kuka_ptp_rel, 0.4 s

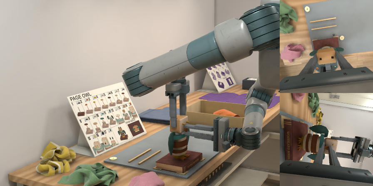R joints 33 25 -111 113 -64 -104 -169, 466 -68 165, 100 3 0, 0 -1 100, 19. L joints 66 8 -83 99 67 -96 90, 511 -67 195, 0 0 -100, 4 -100 0, 72. Torso joints 883. Base. Camera -331 1461 680, 55 -81 -20, -83 -55 -3

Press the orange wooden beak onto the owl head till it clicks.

R: PTP_REL {A1 0.29, A2 -0.02, A3 0.37, A4 -0.36, A5 0.50, A6 0.51, A7 0.24}
R: GRIP(0.0)
L: PTP_REL {A1 -0.08, A2 0.00, A3 -0.08, A4 0.36, A5 -0.18, A6 -0.08, A7 0.39}
L: GRIP(61.5)
